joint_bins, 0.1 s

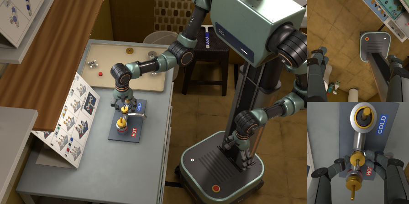R joints 23 -5 80 -5 -103 -150, 538 -206 931, 0 -1 -100, -87 49 0, 32, tips 0 -25 145, 12 24 147, -12 24 146. L joints -32 6 130 7 -98 91, 243 249 896, -1 -2 -100, -7 -100 2, 126, tips 0 75 145, 12 -74 147, -12 -74 147. Torso joints 854. Base. Camera 996 778 2244, -34 -55 -76, -84 54 -1

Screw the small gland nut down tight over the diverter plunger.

128 128 128 128 128 129 51 128 132 128 128 124 128 128 125 128 128 128 128 128 128 128 255 128 128 128 128 128 128 128 128 128 128 128 128 128
